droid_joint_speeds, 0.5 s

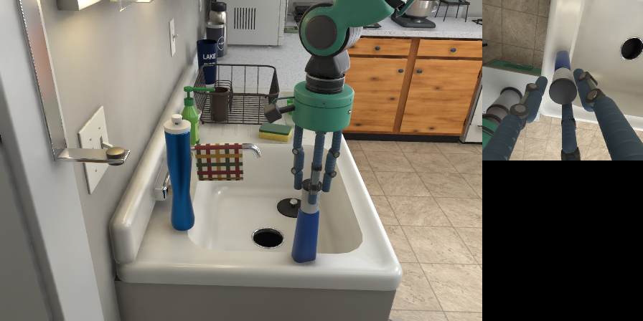R joints -60 11 21 100 0 48 96, 355 557 175, 0 0 -100, 59 81 0, 46. Torso joints 162. Camera -322 686 603, 88 1 -48, 2 -100 2

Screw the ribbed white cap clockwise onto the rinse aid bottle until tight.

[0.00, -0.04, -0.04, -0.01, 0.00, 0.09, 0.00, 0.64, 0.000]
